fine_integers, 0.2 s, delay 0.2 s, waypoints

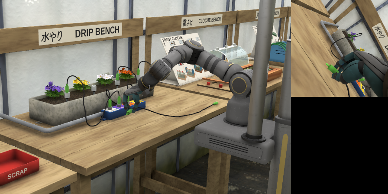R 375 334 100, 13 -13 -98, 98 14 12, 7, tips 13 29 104, 20 49 105, 5 47 105. Base. Camera -608 1555 580, 58 -77 -26, -80 -61 3
37508,33422,9992,19467,22170,-190,694,1275,2870,10430,2036,4938,10522,464,4709,10486,0,0,0

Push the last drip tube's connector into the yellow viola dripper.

47545,31162,15040,13605,20887,-1055,0,1459,4678,9689,1798,4089,10160,437,3832,10068,2,-7,1
